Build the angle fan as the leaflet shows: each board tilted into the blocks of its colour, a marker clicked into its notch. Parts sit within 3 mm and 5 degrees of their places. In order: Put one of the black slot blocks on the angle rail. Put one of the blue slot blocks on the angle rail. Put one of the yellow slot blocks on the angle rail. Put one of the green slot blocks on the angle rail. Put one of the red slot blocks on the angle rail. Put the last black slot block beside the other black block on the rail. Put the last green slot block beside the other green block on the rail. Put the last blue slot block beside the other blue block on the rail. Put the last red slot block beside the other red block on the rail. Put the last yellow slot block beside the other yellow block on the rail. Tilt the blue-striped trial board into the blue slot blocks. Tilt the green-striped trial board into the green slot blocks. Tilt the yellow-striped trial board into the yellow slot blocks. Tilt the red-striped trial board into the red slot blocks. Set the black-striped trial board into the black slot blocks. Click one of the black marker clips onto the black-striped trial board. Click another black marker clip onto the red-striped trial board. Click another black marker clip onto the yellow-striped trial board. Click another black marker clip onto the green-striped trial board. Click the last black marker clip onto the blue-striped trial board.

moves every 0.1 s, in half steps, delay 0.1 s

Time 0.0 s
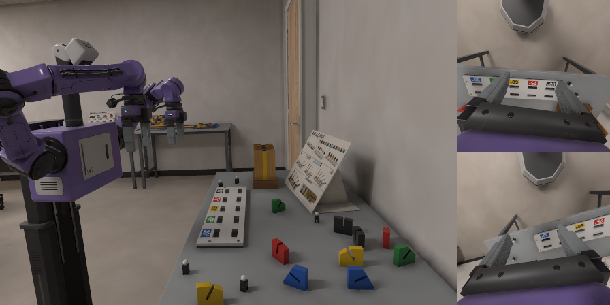C511 R429542494500600500520500598094e365496440 L445551577500600500520500598094e408500653

hold
R500496500 L500496500
R500484500e500484500 L500484500e500484500
R500468500e500468500 L500468500e500468500
R500452500e500452500 L500452500e500454500
R498442501e499446503 L498442501e499448498
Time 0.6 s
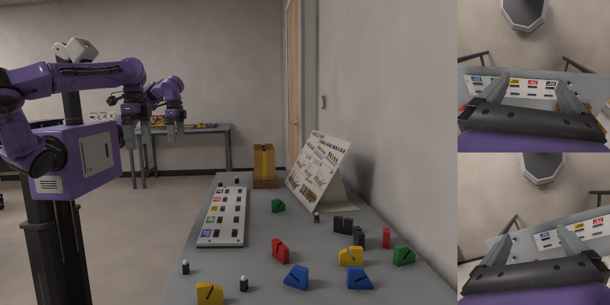C511 R429539494500600500520500598094e365494440 L445549577500600500520500598094e408498653

R498440501e499446503 L500440500e499446498
R500440500e499446503 L500440500e499446498
R500446500e500448500 L500446500e499448498
R500450500e500450500 L500450500e500450500
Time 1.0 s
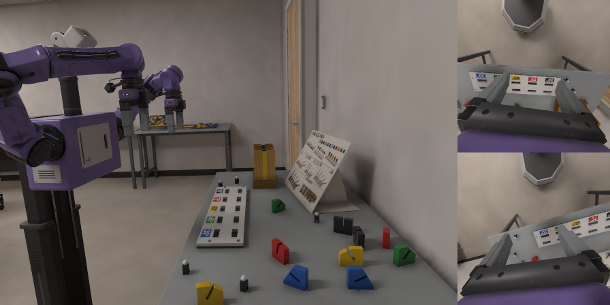C511 R428529494500600500520500598094e364485441 L445538577500600500520500598094e408488653

R500452500e500452500 L499452498e500450500
R500454500e500452500 L499454498e500452500
R500452500e500452500 L500452500e500452500
R500454500e500452500 L500454500e500452500
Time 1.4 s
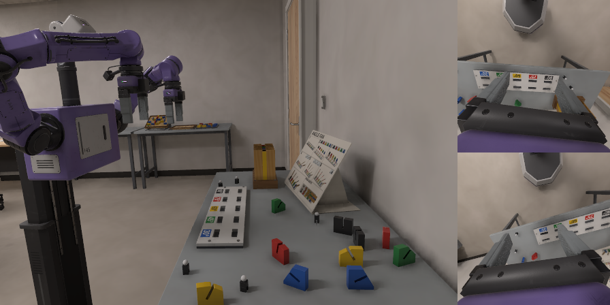C511 R429520494500600500520500598094e364476441 L445529577500600500520500598094e408479652

R500456500e501454497 L498458501e501454502
R500468500e502460496 L498468501e502458503
hold
hold
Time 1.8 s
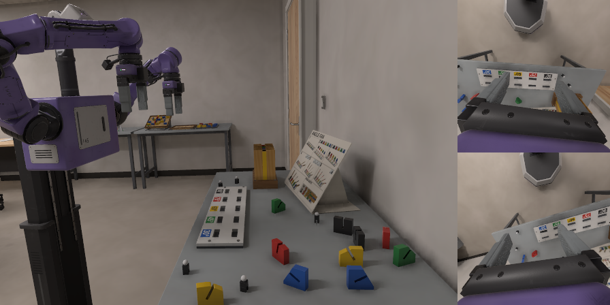C511 R429512494500600500520500598094e365467440 L445522577500600500520500598094e408471653

hold
hold
hold
hold
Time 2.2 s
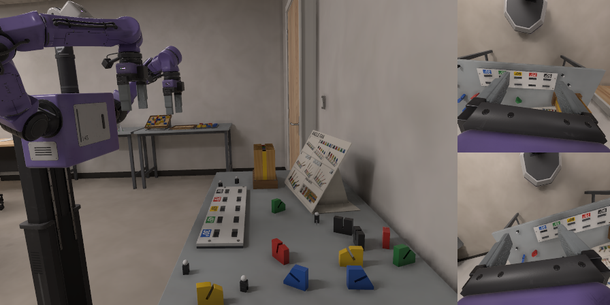C511 R429512494500600500520500598094e365466440 L445521577500600500520500598094e408470653

B503500502
B511500508
B521500516
B532501525
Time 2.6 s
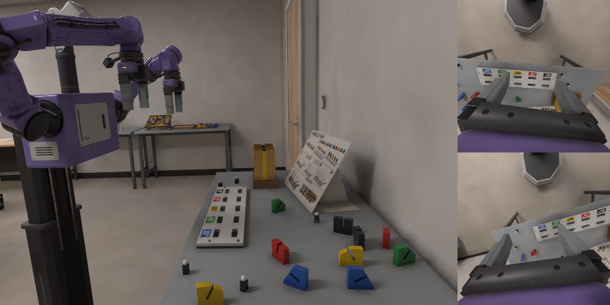C511 R431511494500600500519500598094e367466440 L446521578501600500519500598094e409470653

B542501532
B551502538
L507502503 B558502542
B564503547
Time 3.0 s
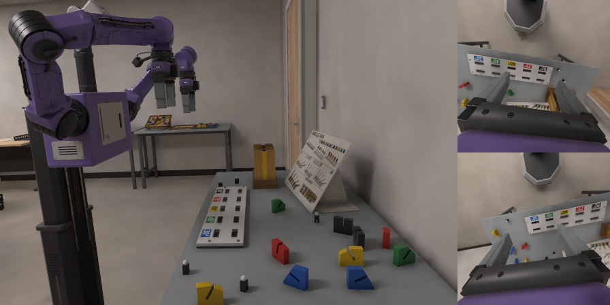C511 R456512501500600500509500600094e393466440 L462521586500600500509500600094e416470656

R502500503 B568503549
B570503551
B570503551
B568503551
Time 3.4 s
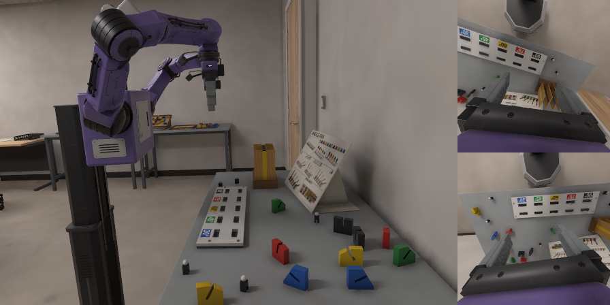C511 R491512514500600500495500600094e437466445 L485521599500600500494500600094e428470662

B564503548
B559503543
B553502538
B544502531
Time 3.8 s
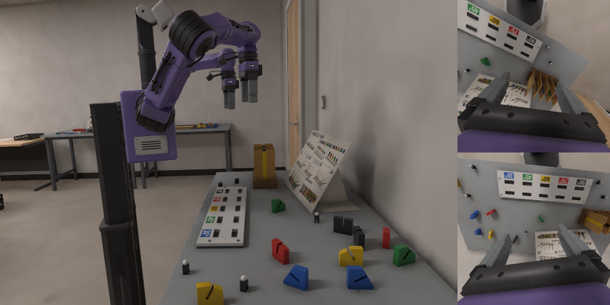C511 R521512532500600500481500598094e478466456 L504521615500600500481500598094e439470670

B535501525
B524501517
R492496496 L492496496 B513501509
R491496494
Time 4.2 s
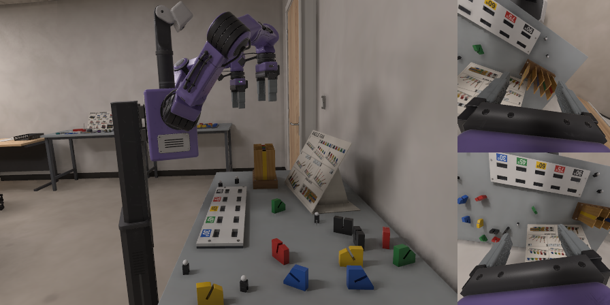C511 R536512542499600500474500597094e501466465 L513522624500600500474500597094e445470674

hold
hold
hold
hold
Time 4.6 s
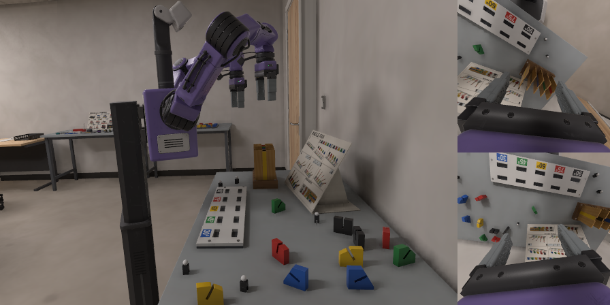C511 R534511541500600500474500597094e502466465 L511521623500600500474500597094e446470675

R521526485500502500500 B500500500
R537550465500506500500
R555578443500516500500
R567592432500526500493
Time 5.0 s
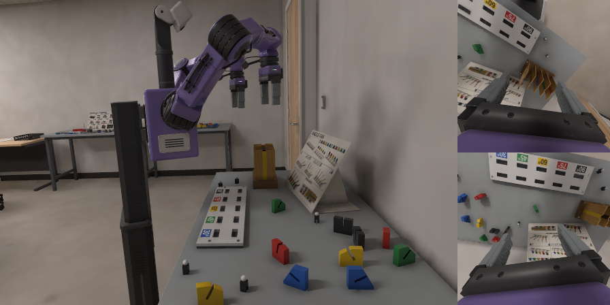C511 R539517538500600500476500597094e503468463 L512521624500600500474500597094e445470675

R574604428500532500500
R577606428500536500484
R575606429500536500500
R575606429499536498487
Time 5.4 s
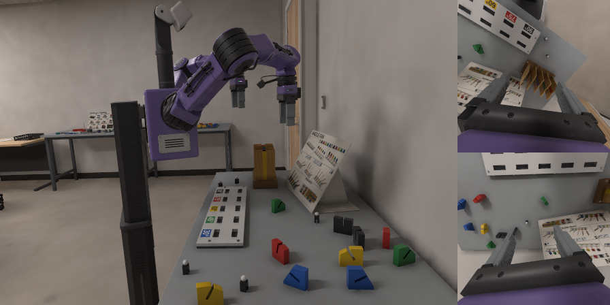C511 R552535526499600500496500600078e505477456 L512521623500600500474500597094e445470675

R574606428499536498500
R576608426499538498490
R574608428499538498500
R575608429499538498500
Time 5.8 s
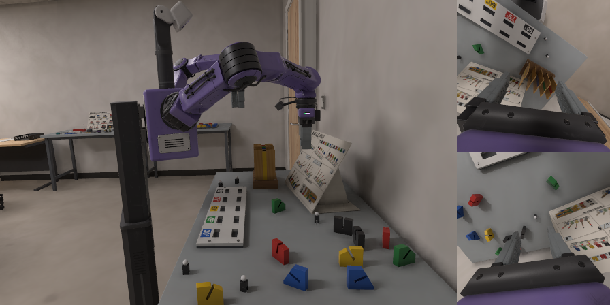C511 R565554513499600500518500598055e508486453 L512521623500600500474500597094e445470675

R572610431499538498500
R570612433499538498500
R567616435501540497500
R565618439501538497500
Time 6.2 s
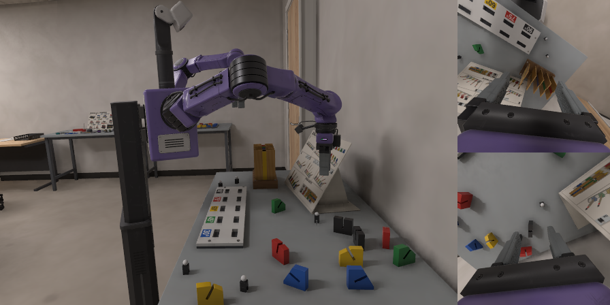C511 R578574501499600500541501591055e513494453 L512521624500600500474500597094e445470675

R556614447501530497500
R545604460499522498500
R529586475
R515566490501506497500
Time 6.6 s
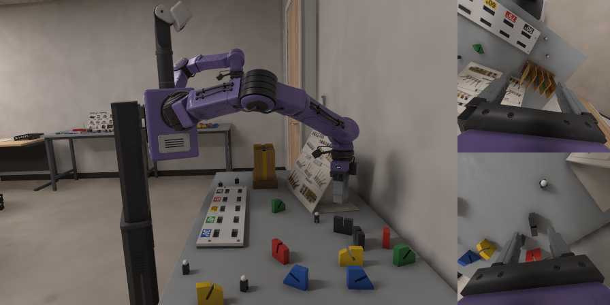C511 R587594492499600500556501583055e519502457 L512521623500600500474500597094e445470675

R505538497
R502516499
hold
hold
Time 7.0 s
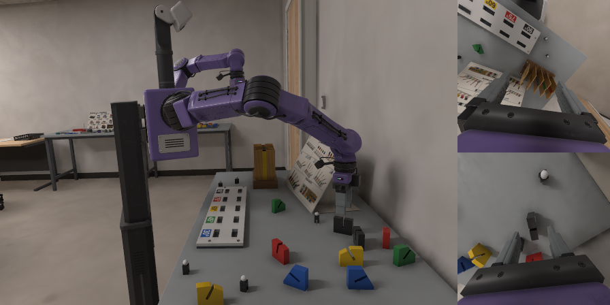C511 R588601491500600500557500582055e521506459 L512521624500600500474500597094e445470675

hold
R502522499500500500486
R501544497500500500483
R501558497
R502554499
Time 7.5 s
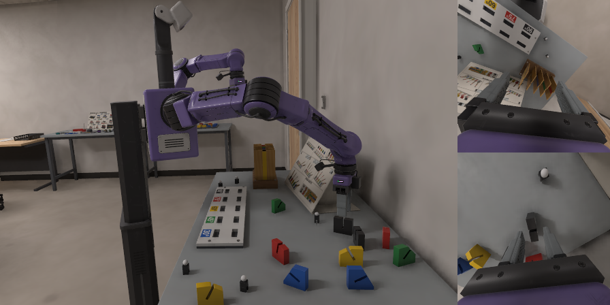C511 R589604491500600500557500582038e522508460 L512521624500600500474500597094e445470675

R500540500
R500526500499500498488
hold
R500504500500500500474
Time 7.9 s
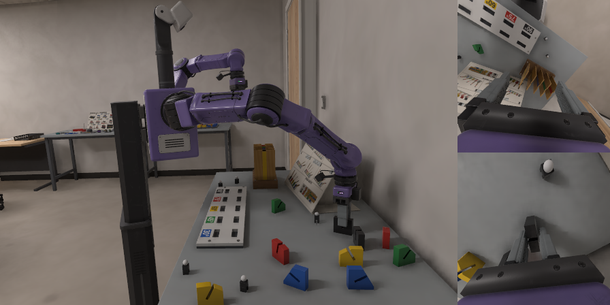C511 R589612490500600500558500582026e524512462 L512521624500600500474500597094e445470675

hold
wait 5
R500500500500500500500
R500494500
R500472500
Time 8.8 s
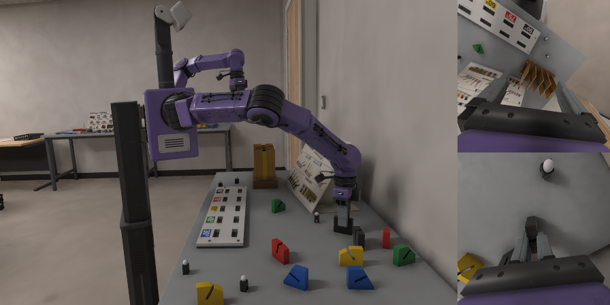C511 R589612491500600500557500582018e524512462 L512521624500600500474500597094e445470675

R498446501
R490438514
R477442530500502500500
R457448561500510500500
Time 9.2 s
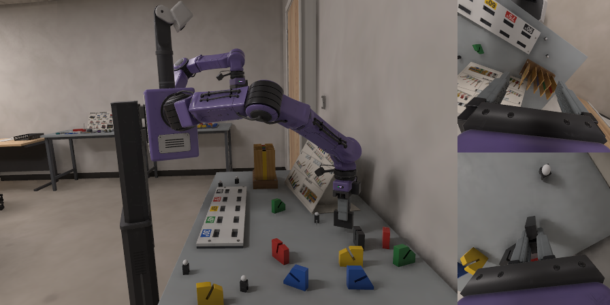C511 R588606491500600500557500582018e522509460 L512521623500600500474500597094e446470675

R439448588500518500500
R424450608500528500500
R413454618501534502500
R409460623501536502500
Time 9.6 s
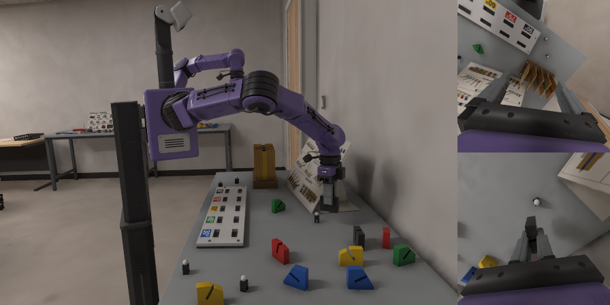C511 R579597504501600500565500576018e520502458 L512521623500600500474500597094e446470675

R409468625501538502500
R409478625500538500500
R408484628501538502500
R406490628501538502500
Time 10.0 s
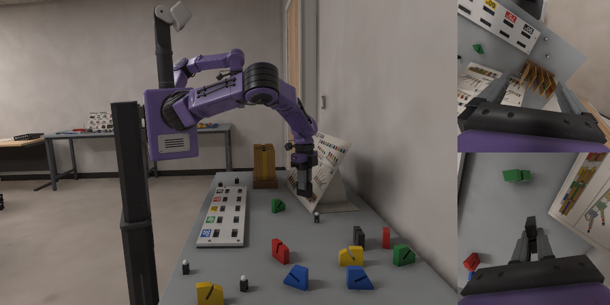C511 R563591526501600500581500559018e522497463 L512521623500600500474500597094e446470675

R407492629501538502500
R407496629503538501500
R408498628503536501500
R406504628503536501500
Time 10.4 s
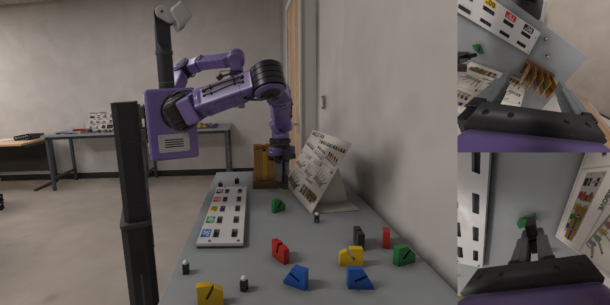C511 R547589548500600499592500539018e528495477 L512521624500600500474500597094e446470675

R407508629500538500500
R407516629502538499500
R408524628503538501500
R409532625503536501500
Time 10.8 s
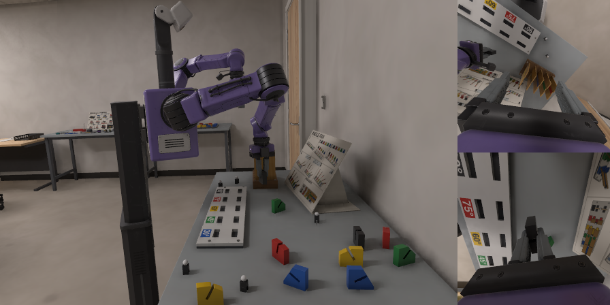C511 R530590571501600499599500517018e533497497 L512521623500600500474500597094e446470675

R411540621503534501500
R420544610503528501500
R431546594503520501500
R454548563
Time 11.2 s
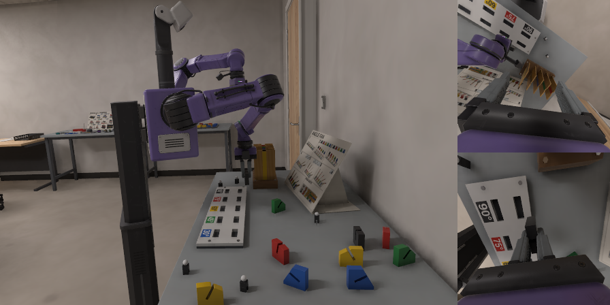C511 R515597592500600499600499496018e532504520 L512521624500600500474500597094e446470675

R473546535
R492532513
R498514504
hold
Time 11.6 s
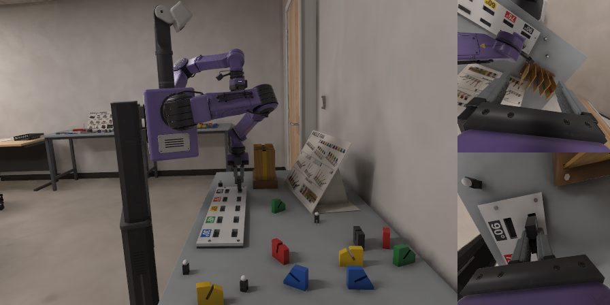C511 R509605600500600500600500491018e530511529 L512521624500600500474500597094e445470675

hold
hold
R500506500
R501512502499500503500
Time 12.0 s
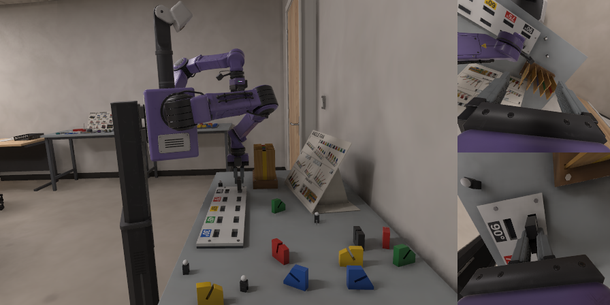C511 R509605600500600500600500491018e530511529 L512521624500600500474500597094e445470675

R501516502
R501516502
R500516500
R499516498
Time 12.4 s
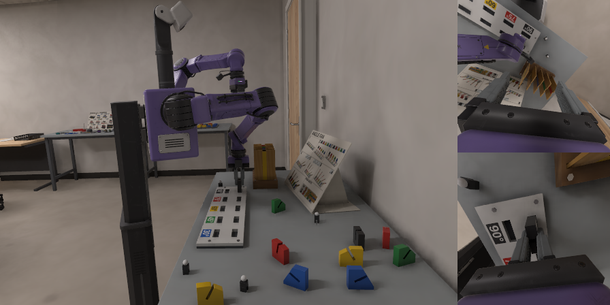C511 R509608601499600500600501491018e530513530 L512521624500600500474500597094e445470675

R500514500
R500508500
hold
hold
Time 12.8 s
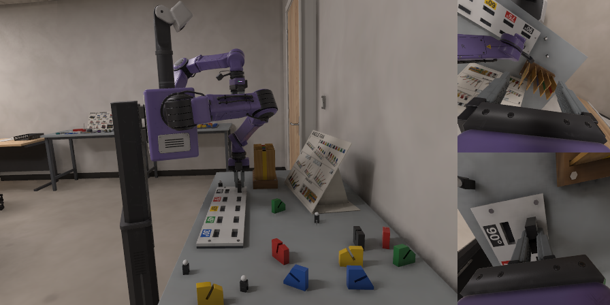C511 R509610600499600500600501491018e530515530 L512521624500600500474500597094e445470675

hold
R500500500500500500522
hold
hold
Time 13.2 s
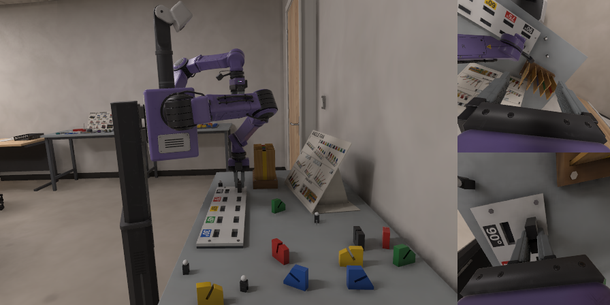C511 R509610601499600500600501491035e530515530 L512521624500600500474500597094e445470675

hold
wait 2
R500482500
R500456500
R502438492
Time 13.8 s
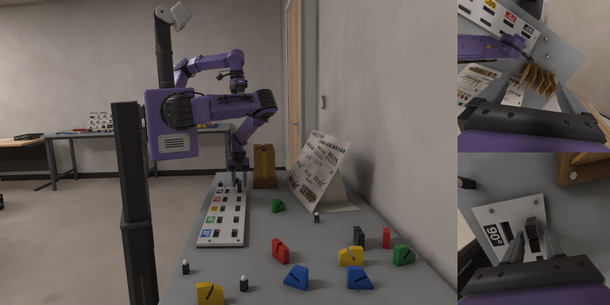C511 R509609601499600500600501491040e530514530 L512521624500600500474500597094e445470675

R507440475500502500500
R517446447500506500504
R531446414500512500500
R540444385500520500500
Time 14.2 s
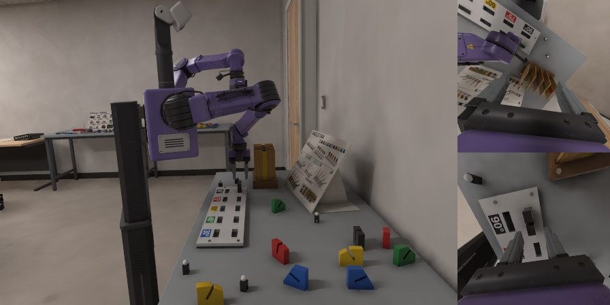C511 R511598595499600500599501489044e531507524 L512521624500600500474500597094e445470675

R545446367500528500503
R547450359498534501505
R546456355497536499500
R546464352497538499503
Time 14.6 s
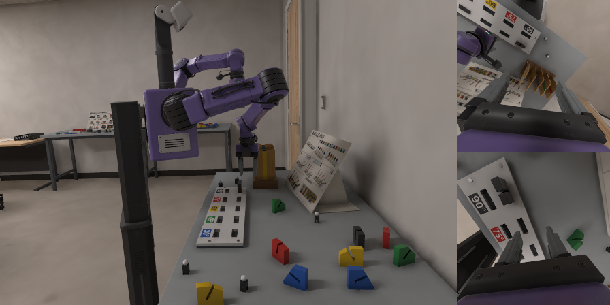C511 R519589572500600501596501473049e534499500 L512521623500600500474500597094e445470675

R548470351497540499500
R550478350498540501500
R550482350498540501500
R550486350498540501503
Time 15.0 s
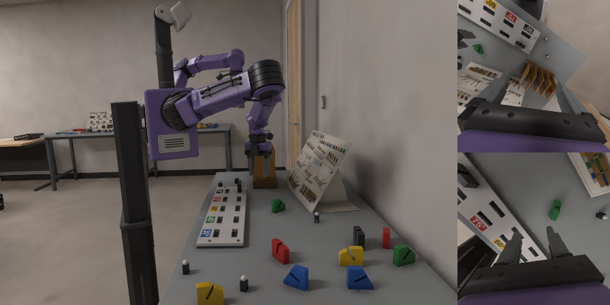C511 R528584546500600501587501451052e526495472 L512521624500600500474500597094e445470675

R550490350496540501500
R551492348496540501500
R550494347496538501500
R550496347497538499500
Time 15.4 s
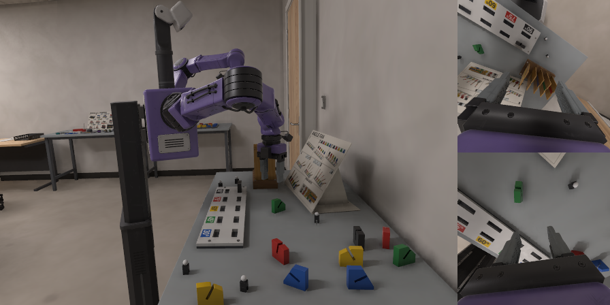C511 R537581519500600501572501431055e509500447 L512521624500600500474500597094e445470675

R549500348497538499500
R547502349498540501500
R549504348497540502500
R550506347497540502500
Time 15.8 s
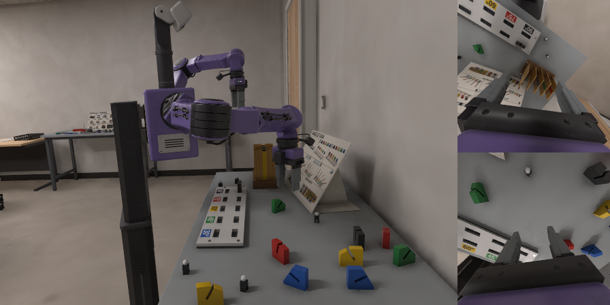C511 R546581493500600502554501416055e489517433 L512521623500600500474500597094e445470675

R550510347496540501500
R550514347496540501500
R550518347496540501500
R549524348497540499500
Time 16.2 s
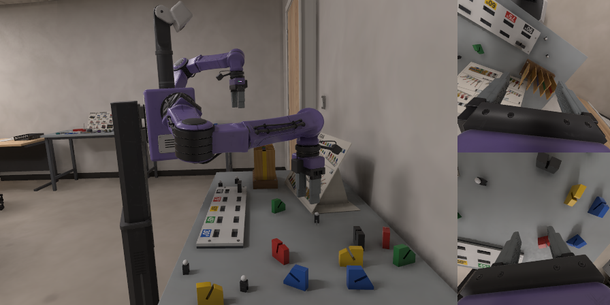C511 R555582466500600501532501405055e479529431 L512521624500600500474500597094e445470675

R549532348497540499500
R548540351497538499500
R549546352498534501500
R545550365498526501500
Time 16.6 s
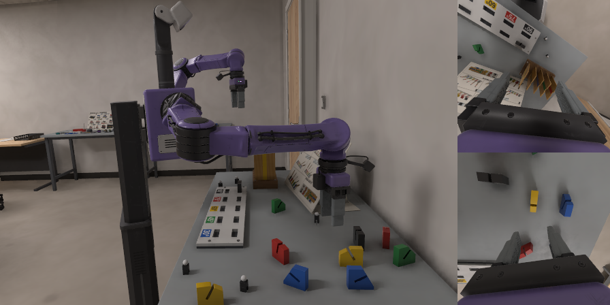C511 R564588440500600501509501400055e480528431 L512521623500600500474500597094e445470675

R540548381497518499500
R528546410496512498500
R518546444
R509538474
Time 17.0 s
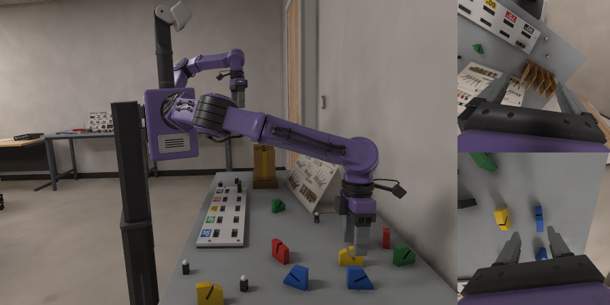C511 R570597421499600501498501400055e491515434 L512521623500600500474500597094e445470675

R505524489498500497500
hold
hold
hold
